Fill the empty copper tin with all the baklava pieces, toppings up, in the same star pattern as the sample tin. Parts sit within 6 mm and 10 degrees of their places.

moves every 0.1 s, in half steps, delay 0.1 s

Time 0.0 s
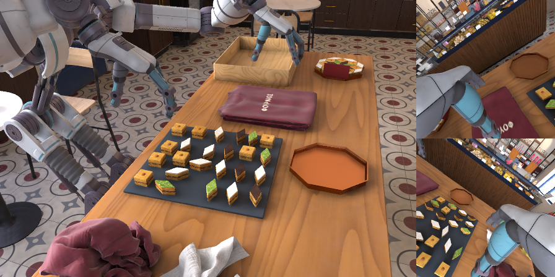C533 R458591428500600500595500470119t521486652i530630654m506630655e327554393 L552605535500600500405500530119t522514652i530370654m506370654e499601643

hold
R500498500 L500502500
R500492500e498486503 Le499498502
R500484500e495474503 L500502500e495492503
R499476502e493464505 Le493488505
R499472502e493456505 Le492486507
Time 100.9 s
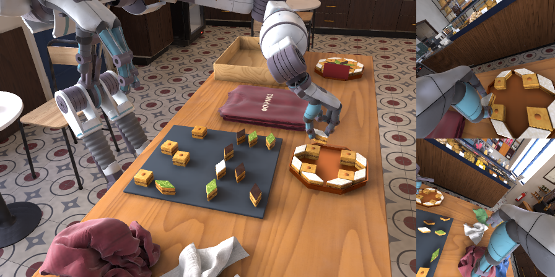C533 R448563407500600500580500439119t521486652i530630654m506630655e311508426 L582644475499600501402499478011t522464653i523420655m509445581e551572582

L570512492500476497500e490506458
L551510494500482497500
L529504495500490497500
L514504498500494497500
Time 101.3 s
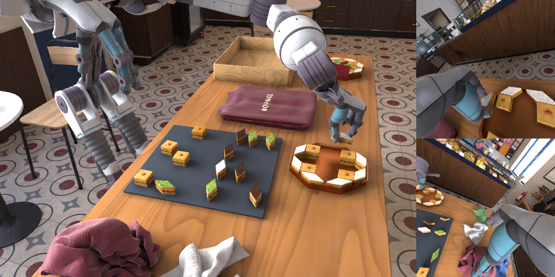C533 R448562407500600500580500439119t521486652i530630654m506630655e311508426 L598645473499600500408499461011t522464653i523420655m509445581e549573574

hold
hold
hold
hold
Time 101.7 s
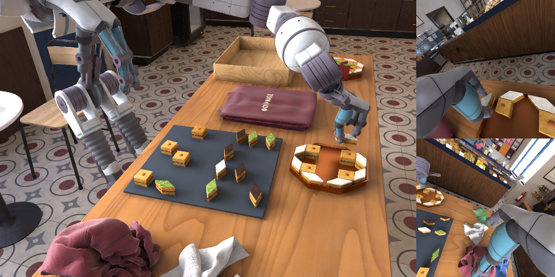C533 R448562407500600500580500439119t521486652i530630654m506630655e311508426 L600646473500600500409500459011t522464653i523420655m509445581e549574572

hold
L496504499499502502500
L494508501
L494516501
L498522499
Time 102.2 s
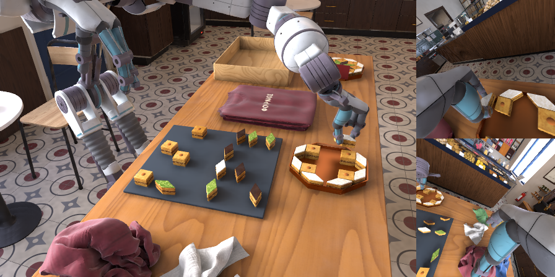C533 R448562407500600500580500439119t521486652i530630654m506630655e311508426 L599647473500600500408500460011t522464653i523420655m509445581e549574573

L498526499
L500526500t501495499i501505499
L500522500t500498500i500502500
L500516500t500501500i500499500
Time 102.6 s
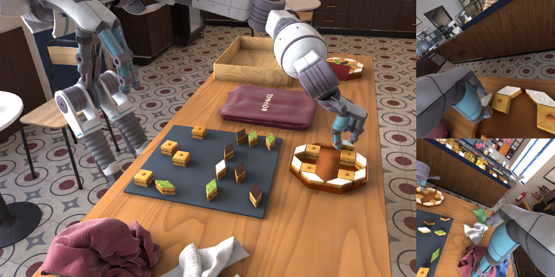C533 R448562407500600500580500439119t521486652i530630654m506630655e311508426 L599652473499600500408499460012t522464653i523420655m509445581e548577572

hold
Lt500501500i500499500
Lt500501500i500499500
Lt500503500i499497500
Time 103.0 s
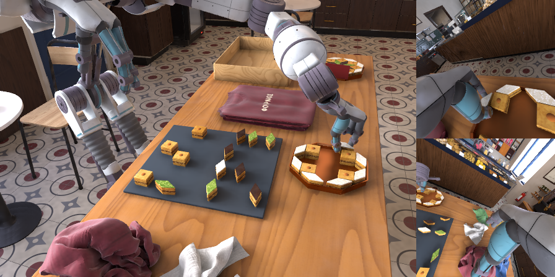C533 R448562407500600500580500439119t521486652i530630654m506630655e311508426 L599653473500600500408499460014t521466653i523418655m509445581e548578572

Lt500503500
Lm500501504
Li500499500m500502505
L500496500m500499506
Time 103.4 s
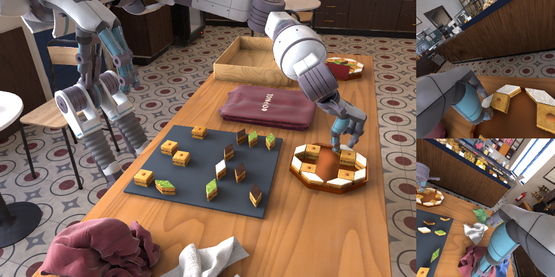C533 R448562407500600500580500439119t521486652i530630654m506630655e311508426 L599653473500600500408499460018t521469653i523416655m509445582e548578572

L502490501m500499505
L502476501m500499505e506482502
L496468499500502500500t500501500i500499500m500500503
L475468493500504500500t500502500i500498500m500500503
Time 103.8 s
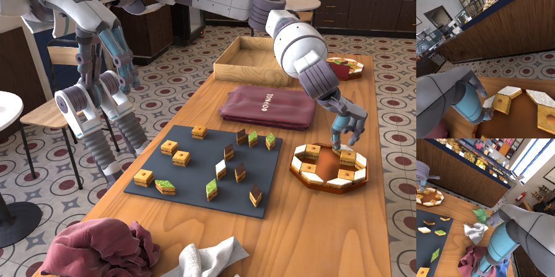C533 R448562407500600500580500439119t521486652i530630654m506630655e311508426 L599650473500600500408500460018t521469653i523415655m509445589e548577573

L449480490500506500500m500500502
L426484484500508500500m500500502
L413486481500508500500m500500502e500496497
L401488477502510501500e498496490
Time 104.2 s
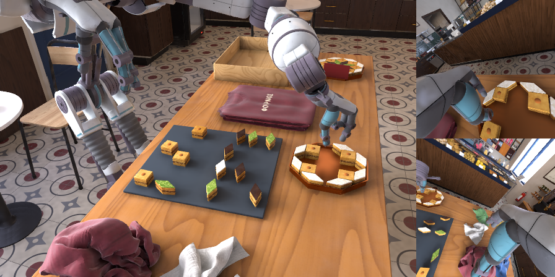C533 R448562407500600500580500439119t521486652i530630654m506630655e311508426 L588646471500600499407500464021t521471653i523413655m509445592e549575574

L395490477502510501500e496500486
L391496477502510501500e494508482
L392496478500510500500e492508478
L392498478502510501500e490508474
